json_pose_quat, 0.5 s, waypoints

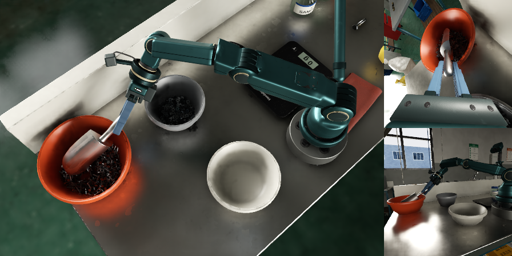R 501 53 113, 43 57 -69, 13 -80 -58, 22. Camera 263 419 936, 7 -41 -91, -100 -9 -3
{"arm": {"position": [0.501, 0.053, 0.113], "rotation": [0.315, -0.920, 0.011, -0.232], "gripper": 0.022}}

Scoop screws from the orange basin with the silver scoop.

{"arm": {"position": [0.507, 0.058, 0.110], "rotation": [0.240, -0.933, -0.054, -0.261], "gripper": 0.000}}
